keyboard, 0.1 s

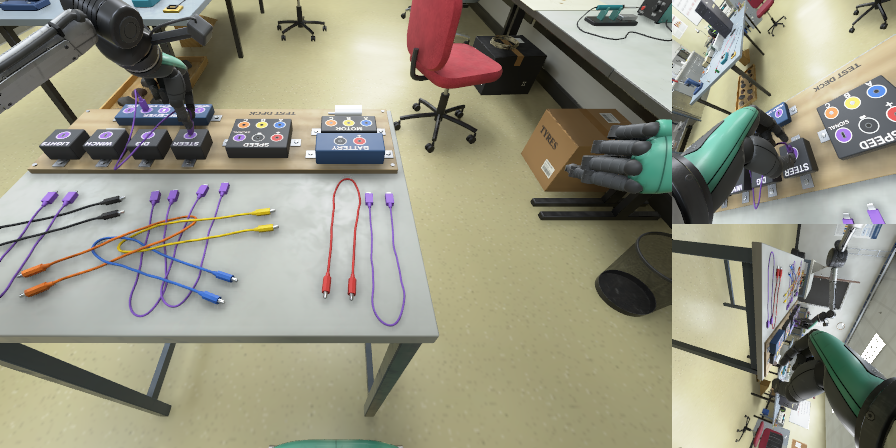R 342 265 321, -21 56 80, -97 0 -26, 12, tips 15 27 124, 15 66 125, 7 43 74, -10 40 66, -21 39 60. L -281 313 525, -1 100 -1, 16 -1 -99, 10, tips 15 -29 124, 15 -65 125, 6 -44 73, -10 -40 66, -22 -40 59. Base. Head 0 40. Camera 399, 0 77 64, 100 0 0

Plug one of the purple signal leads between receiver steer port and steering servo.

L> r1 x1
